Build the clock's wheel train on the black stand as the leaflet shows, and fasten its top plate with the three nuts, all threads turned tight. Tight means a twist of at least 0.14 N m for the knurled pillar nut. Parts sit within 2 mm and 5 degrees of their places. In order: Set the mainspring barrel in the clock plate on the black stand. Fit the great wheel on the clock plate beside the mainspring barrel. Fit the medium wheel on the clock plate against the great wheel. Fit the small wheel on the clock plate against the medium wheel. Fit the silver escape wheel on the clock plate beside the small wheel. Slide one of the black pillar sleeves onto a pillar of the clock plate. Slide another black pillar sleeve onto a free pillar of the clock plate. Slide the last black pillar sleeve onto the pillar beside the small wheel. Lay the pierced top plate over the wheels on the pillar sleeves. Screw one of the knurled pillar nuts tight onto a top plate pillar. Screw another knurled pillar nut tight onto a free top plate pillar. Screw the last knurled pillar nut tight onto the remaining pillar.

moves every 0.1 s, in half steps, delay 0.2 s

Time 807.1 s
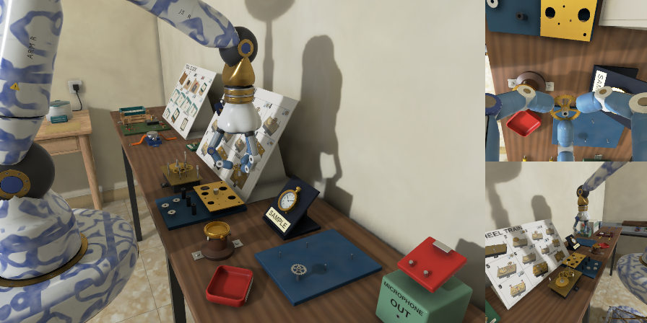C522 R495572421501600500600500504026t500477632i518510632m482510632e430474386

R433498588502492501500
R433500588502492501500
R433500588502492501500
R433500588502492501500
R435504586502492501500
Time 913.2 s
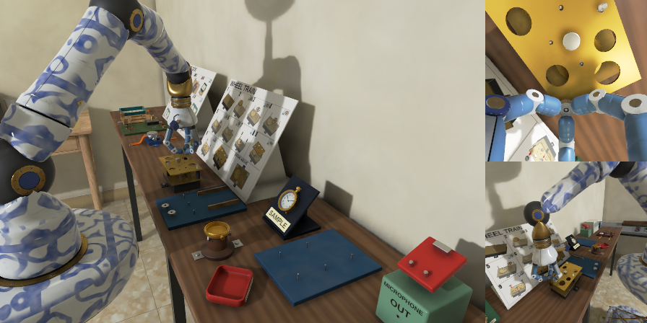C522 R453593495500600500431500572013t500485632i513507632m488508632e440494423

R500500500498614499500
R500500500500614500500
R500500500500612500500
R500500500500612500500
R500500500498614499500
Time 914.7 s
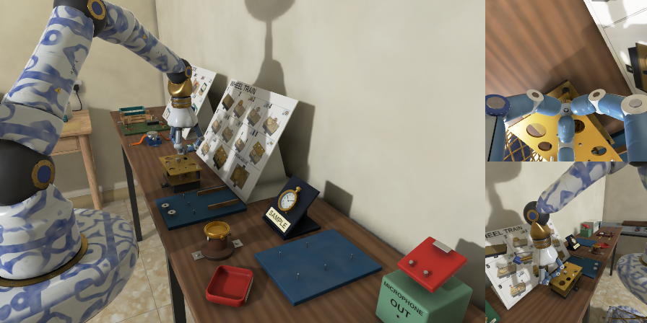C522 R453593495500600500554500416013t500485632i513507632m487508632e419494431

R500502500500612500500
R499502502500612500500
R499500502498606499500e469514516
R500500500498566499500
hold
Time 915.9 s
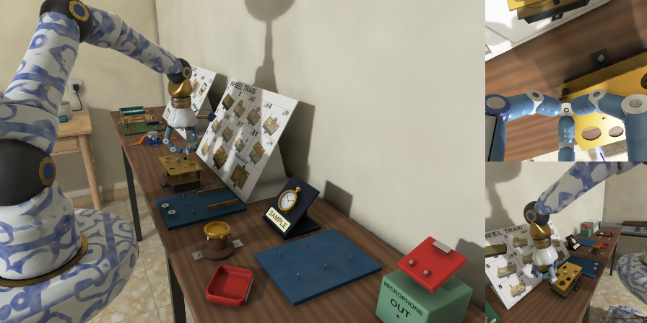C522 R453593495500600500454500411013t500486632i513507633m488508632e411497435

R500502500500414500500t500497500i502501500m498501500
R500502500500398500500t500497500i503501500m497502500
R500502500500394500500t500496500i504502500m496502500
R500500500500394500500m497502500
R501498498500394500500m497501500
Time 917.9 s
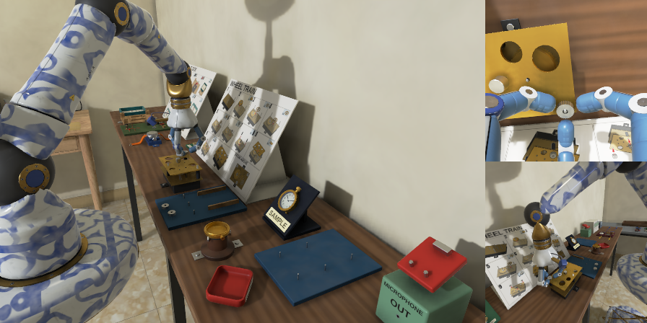C522 R453594495500600500499500600026t500479633i518510633m482510632e436494425

R500498500500402500500
R500500500500438500500
hold
hold
hold
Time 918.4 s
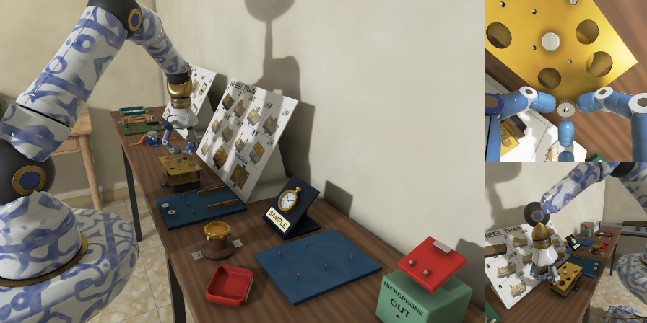C522 R453594495500600500430500571026t500479633i518510633m482510632e440494423

Rt500505500i496498500m504498500
R500498500500500500500
Rt500505500i496498500
Rt500504500i496497500m504498500
Rt500499500i496497500m504498500
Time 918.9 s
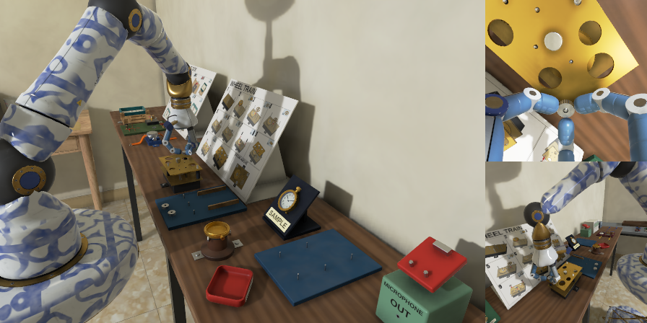C522 R453594495500600500430500571018t500483633i515509633m485509632e440494423

Ri499500500m504498500
Rt500500499i499500499m500499500
Rt500505497i494497495m505497496
Rt500509495i490494493m509495493
hold
R501500498500526500500t500504498i494497497m505498497
R501500498500574500500i494496496
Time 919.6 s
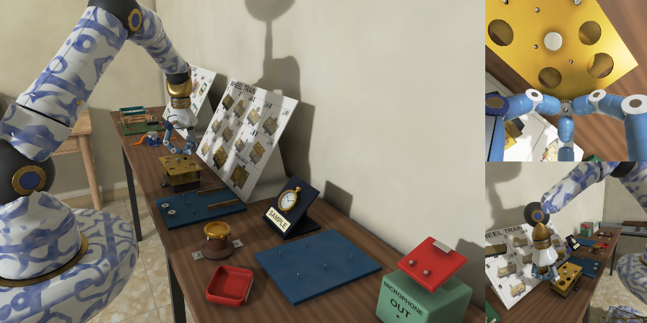C522 R453594495500600500430500571013t500485632i512507632m488507632e440494423

R500500500500606500500t500504498i493496496m506496496
R500500500500616500500
R500500500500618500500
R500500500501618498500
R498500499501616498500
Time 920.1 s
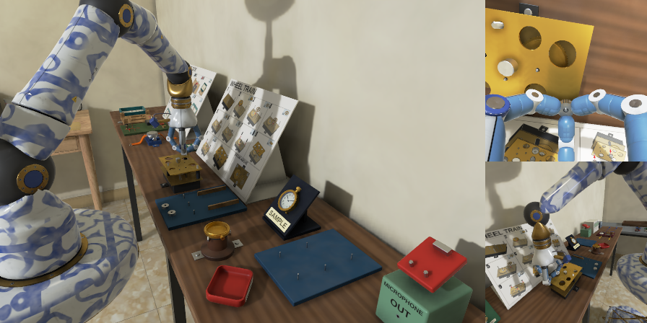C522 R453594495500600500514500599013t500485632i513507632m488507632e434493425

R498500499500618500500
R500502500500618500500
R500502500500618500500
R499500502500606500500
R499500502498588499500e471502513
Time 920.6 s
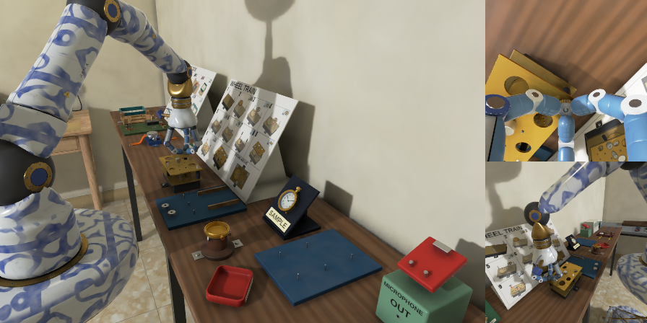C522 R454593495499600500598501521013t500485632i513507632m488507632e427493428

R499500502500576497500
R499502502501572498500t500505497i491497494m507495495
R500502500500572500500i490496494m507493494
R500502500500572500500t500506497i489496493m508492494
R499502502500570500500
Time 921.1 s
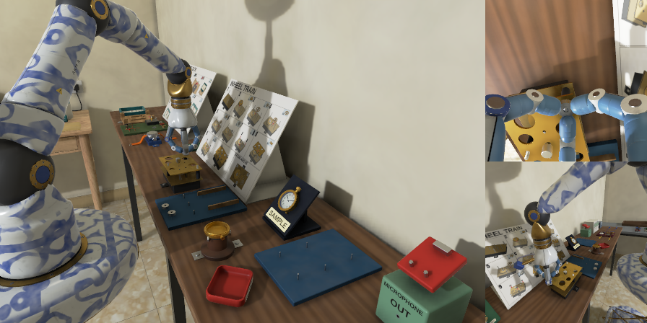C522 R453593495500600500591500458013t500485632i513507633m489509632e421493430

R499502502498570499500t500507496i487496492m509491492
R500502500498572499500i486497491
R500502500500572500500t500508496i485497491m509488491
R500502500500572500500t500508495i484498490m509486490
R500502500498572499500i484498489m510486489
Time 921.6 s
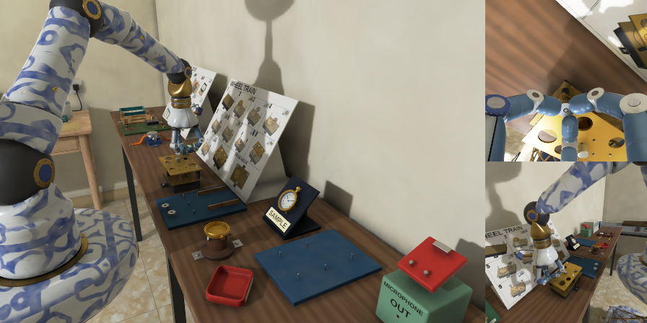C522 R454593495500600500544500410013t500486632i513505632m489511633e417494432

R499502502498572499500t500509495i483498489m510485489
R499502502500572500500
R499502502500572500500
R500502500498572499500i482498488m510484488
R497504500498556499500
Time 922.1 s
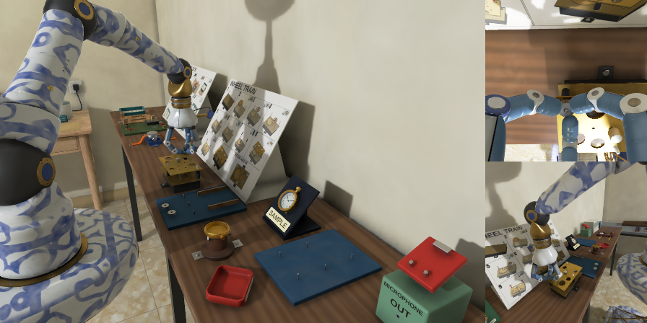C522 R454593495500600500472500404014t500486632i514504633m490512633e413496434

R497504500500526500500i480501488m508481488
hold
Ri480504488m507479488
hold
Rt500505497i489501494m505489494
Rt500499500i500499500m501500500
Ri501500500m499500500
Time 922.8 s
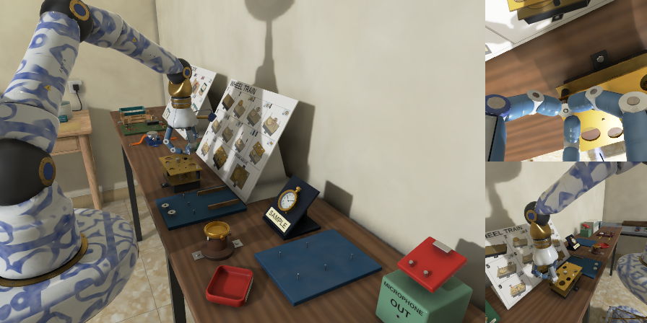C522 R454593495500600500455500411014t500486632i514503632m491513633e411496435

Rt500498500i501501500m498501500
R499502502500500500500t500497500i502502500m497502500
Rt500496500i502502500m497502500
Rt500496500i504506500m494500500
Ri503507500m494498500
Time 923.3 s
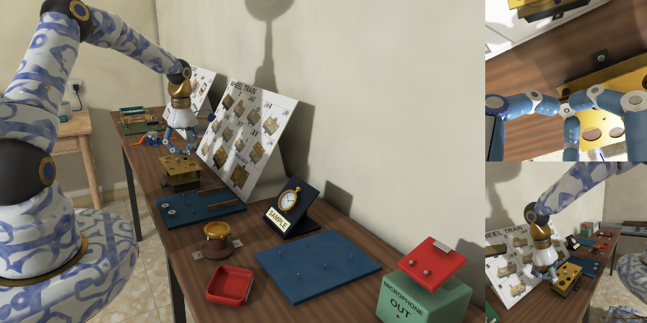C522 R453594495500600500454500411018t500483632i517503632m489514632e411497435

Rt500498501i501505500m495497500
hold
R501494498i499501500m499498500
R501484498
R500478500
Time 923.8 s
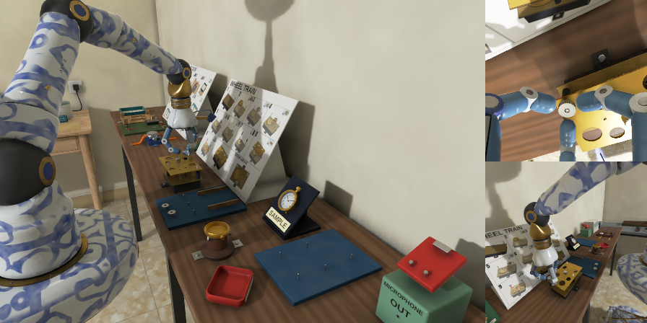C522 R453594495500600500454500411026t500479633i519510632m483512632e411496435

R500478500
R498484499
R498492499
hold
hold
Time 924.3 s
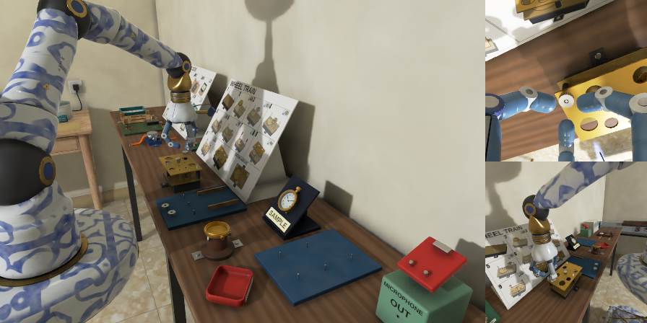C522 R453589495500600500454500411026t500479633i518510632m482511632e411495433

R501500496500492500500t500503500i498499500m502498500
R500500487500480500500t500502499i498499499m502498499
R499498476500462500500t500504498i494497497m505497497
R498498467500446500500t500500499i499500500m501500500
R498500462500436500500t500502499i497499499m503498499
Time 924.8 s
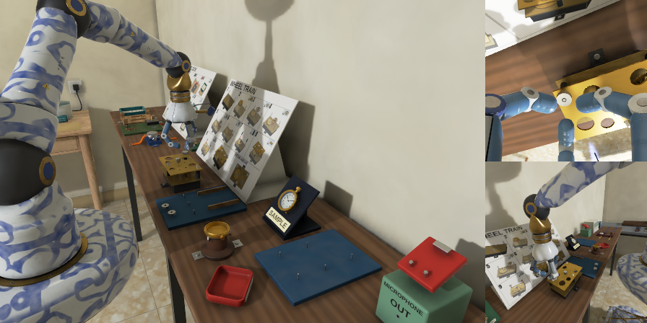C522 R453589493500600500464500407022t500481632i517509632m484509632e411493431

R499500457499430502500t500498501i502501502m498501502
R497500456499428502500t500500501i501500501
R497500456500428500500t500499501m498501501
R497500456500428500500
R498498455500428500500
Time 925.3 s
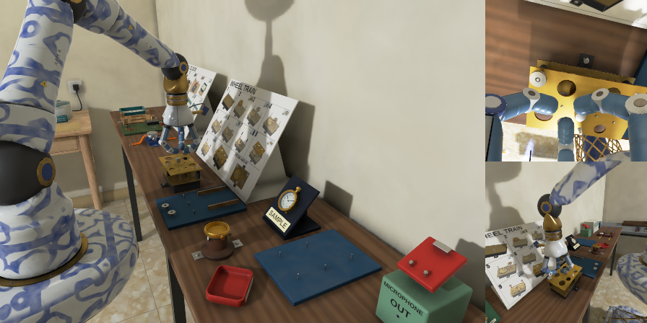C522 R453589482500600500526500404020t500482632i516509632m484509632e414485422

R499498457500426500500
R497500456497426500500
R497500456497428500500
R497500456499428502500
R497500456499428502500
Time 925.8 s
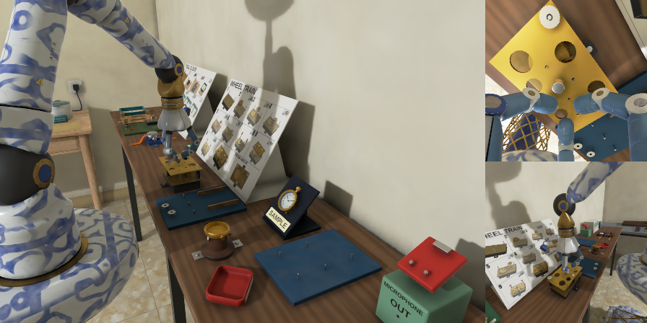C522 R452589469500600500586500449020t500482632i516509632m484509632e417480411

R499500457499428502500
R499500457500428500500
R498500455500428500500
R497500456499428502500
R499500457499428502500
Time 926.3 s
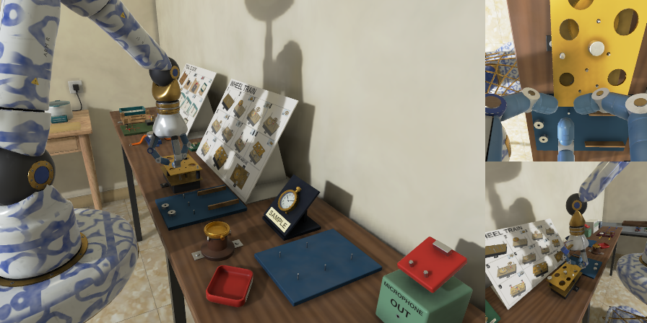C522 R452589458500600500600500508020t500482632i516509632m484509632e419476402

R499500457499428502500
R497498456500426500500
R497500456500428500500
R497500456497428500500
R497502459497428500500
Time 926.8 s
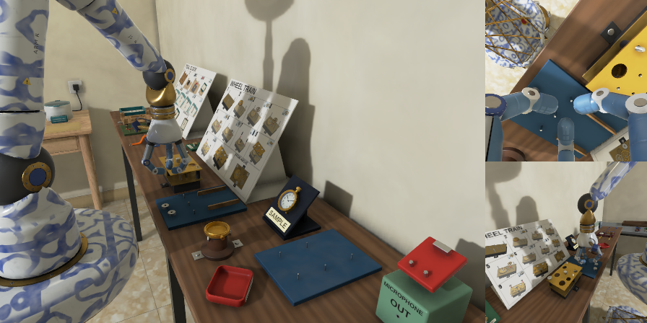C522 R451589445500600501567499574020t500482632i516509632m484509632e418473392

R498506465499430502500
R499508473500438500500
R499512479500450500500
R500520482500470500500
R500528484500488500500
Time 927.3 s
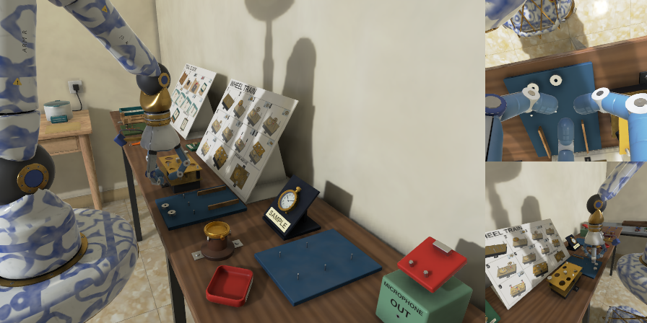C522 R451590437500600500517500599020t500482632i516509632m484509632e417472388

R499532489
R499528494
R500516497
hold
hold
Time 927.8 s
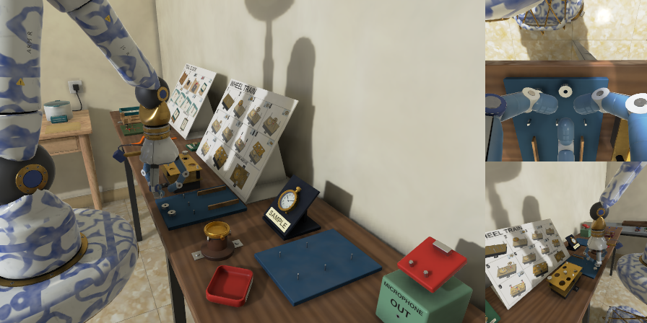C522 R450598434500600500507500600020t500482632i516509632m484509632e420473391

hold
R500510500
R500522500
R502528501
R500528500
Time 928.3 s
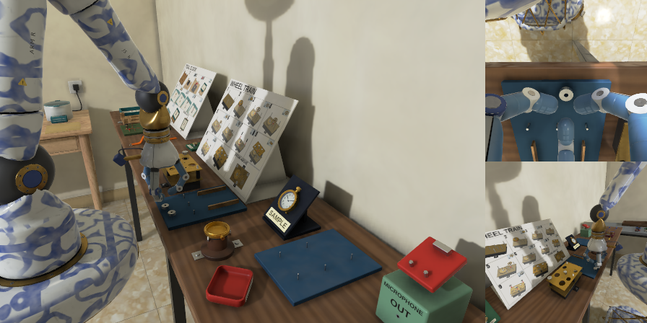C522 R450600434500600500507500600020t500482632i516509632m484509632e421473393

R500526500e507510524
R500520500
R500510500500498500500
R501504498
hold
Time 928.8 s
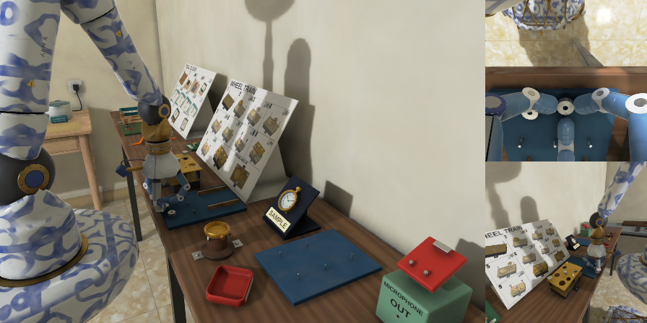C522 R451606434500600500507500600020t500482632i516509632m484509632e423475398

hold
Rt500503500i498499500m502499500
Rt500505500i496498500m504498500
hold
Rt500504500i496498500m504498500
Rt500499500i500500501m504498500
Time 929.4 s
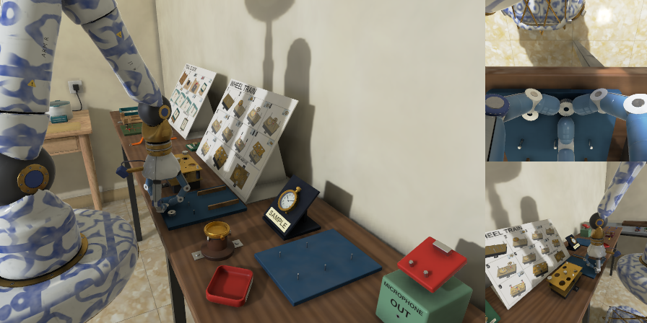C522 R451606434500600500507500600013t500486633i513507632m487507632e423475398

Rt500500499i499500500m501500500
Rt500502498i496498497m503498497
Rt500504498i494497496m505497496
R498500499i495497497m504498497
R500492500t500503499i496498498
R500484500
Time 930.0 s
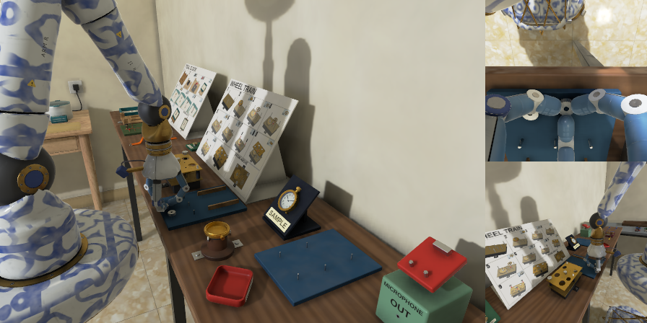C522 R451606434500600500507500600013t500486632i513507633m488507633e423475398

R500480500
R500478500i495498497m503498498
R500474500
R500474500
R500484500
